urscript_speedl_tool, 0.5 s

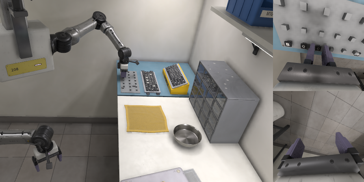R -341 896 672, 0 100 0, -79 0 -61, 94. L -24 809 1418, 1 100 0, 9 0 -100, 24. Camera 1591, 5 55 83, 100 -9 0

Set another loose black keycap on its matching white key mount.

speedl(in_tool([0.000, 0.000, 0.000, 0.00, 0.00, 0.00]), a=5) # right
rq_move(0) # right
speedl(in_tool([-0.002, -0.001, 0.009, 0.00, 0.00, 0.00]), a=5) # left
rq_move(190) # left
